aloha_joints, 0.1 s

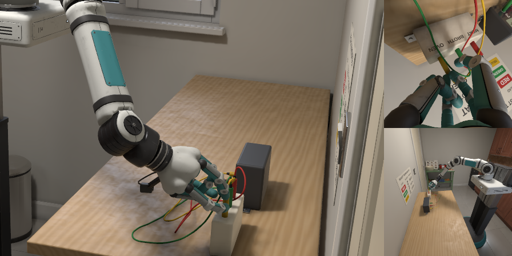R joints 44 78 61 76 55 -131, 708 -342 129, 71 42 -56, 48 29 83, 15, tips 0 29 100, 33 -11 147, 7 5 146, -7 5 146, -33 -11 147. Torso joints 912. Camera 903 -1526 658, -21 93 -31, 97 24 6
[0.763, 1.365, 1.066, 1.332, 0.964, -2.279, 0.09, 0.000, 0.029, 0.100, 0.033, -0.011, 0.147, 0.007, 0.005, 0.146, -0.007, 0.005, 0.146, -0.033, -0.011, 0.147, 0.912]

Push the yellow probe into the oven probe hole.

[0.763, 1.357, 1.074, 1.327, 0.963, -2.276, 0.08, 0.000, 0.028, 0.100, 0.033, -0.010, 0.146, 0.002, 0.008, 0.146, -0.001, 0.008, 0.146, -0.033, -0.011, 0.147, 0.912]
